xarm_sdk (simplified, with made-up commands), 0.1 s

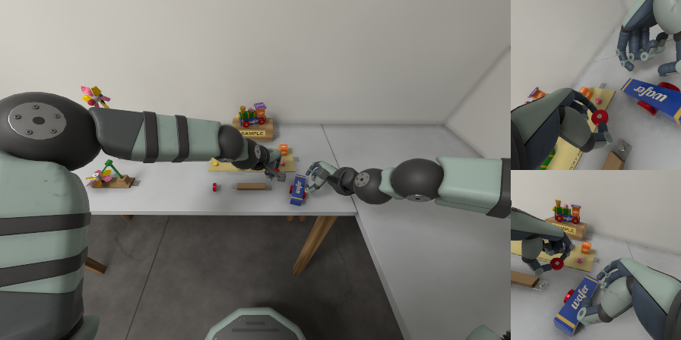R 482 -148 52, 16 57 -81, 97 -26 1, 24, tips 14 14 91, 13 65 92, 5 36 63, -8 34 55. L 530 -64 39, 5 -18 -98, -89 44 -13, 13, tips 15 -21 91, 14 -56 91, 6 -38 54, -8 -35 48. Base. Head 0 47. Camera 134 -2 474, 68 0 -73, 0 -100 0
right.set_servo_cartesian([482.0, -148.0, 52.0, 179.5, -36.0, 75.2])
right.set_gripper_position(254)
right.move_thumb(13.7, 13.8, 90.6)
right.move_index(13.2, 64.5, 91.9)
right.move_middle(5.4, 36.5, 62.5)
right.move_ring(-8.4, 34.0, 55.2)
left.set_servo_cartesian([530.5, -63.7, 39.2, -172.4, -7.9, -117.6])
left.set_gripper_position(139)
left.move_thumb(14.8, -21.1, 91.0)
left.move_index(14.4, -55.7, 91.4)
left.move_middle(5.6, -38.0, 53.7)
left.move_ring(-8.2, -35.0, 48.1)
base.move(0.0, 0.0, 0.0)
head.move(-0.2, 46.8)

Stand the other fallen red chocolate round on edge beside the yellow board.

right.set_servo_cartesian([482.0, -147.8, 52.0, 179.5, -35.9, 75.2])
right.set_gripper_position(257)
right.move_thumb(13.6, 13.6, 90.7)
right.move_index(13.1, 64.7, 92.0)
right.move_middle(5.5, 36.5, 62.7)
left.set_servo_cartesian([532.6, -49.1, 41.3, -171.6, 0.7, -121.2])
left.set_gripper_position(0)
left.move_thumb(14.6, -24.0, 89.8)
left.move_index(15.2, -50.5, 89.4)
left.move_middle(5.6, -38.0, 53.6)
left.move_ring(-8.2, -35.0, 48.0)
